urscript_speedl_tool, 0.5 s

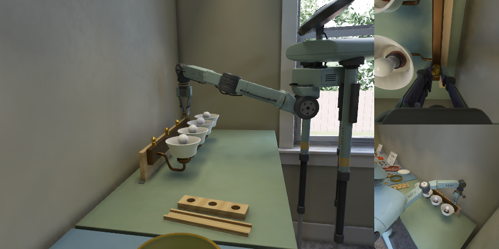R -25 280 1658, 0 100 0, -98 0 22, 17. Base. Camera 454, -1 21 98, 100 5 0

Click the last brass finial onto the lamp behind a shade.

speedl(in_tool([-0.001, -0.001, 0.036, 0.00, 0.00, 0.00]), a=5)
rq_move(230)
set_base([0.000, 0.000, 0.000])
